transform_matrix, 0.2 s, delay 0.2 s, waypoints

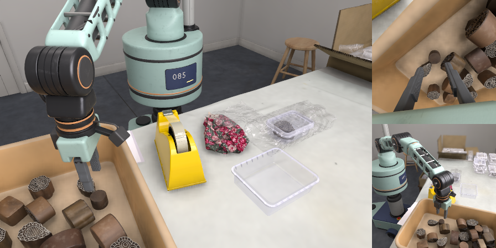R 626 -469 77, 0 0 -100, 87 -50 0, 43. Camera 1057 -501 473, -71 41 -57, 51 86 -1
matrix: 0.501 0.866 -0.002 0.626 0.866 -0.501 -0.001 -0.469 -0.002 -0.001 -1.000 0.077; gripper: 0.043

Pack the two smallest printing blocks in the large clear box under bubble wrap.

matrix: 0.504 0.864 -0.004 0.628 0.864 -0.504 -0.001 -0.469 -0.003 -0.003 -1.000 0.038
